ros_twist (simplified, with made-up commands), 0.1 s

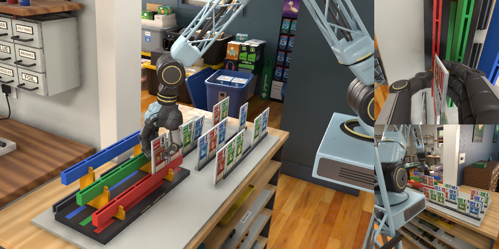R 638 271 154, 9 -1 -100, 99 -8 9, 14, tips 0 -20 176, 30 18 178, 0 17 178, -30 18 178. Base. Camera 92 1245 743, 39 -83 -40, -89 -45 5

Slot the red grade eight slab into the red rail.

twist: {linear: {x: -0.008, y: 0.000, z: -0.002}, angular: {x: 0.00, y: 0.00, z: 0.00}}
gripper: {position: 0.014}
thumb: {thumb_x: 0.000, thumb_y: 0.000, thumb_z: 0.000}
index: {index_x: 0.000, index_y: 0.000, index_z: 0.000}
middle: {middle_x: 0.000, middle_y: 0.000, middle_z: 0.000}
ring: {ring_x: 0.000, ring_y: 0.000, ring_z: 0.000}
cmd_vel: {linear: {x: 0.000, y: 0.000}, angular: {z: 0.00}}
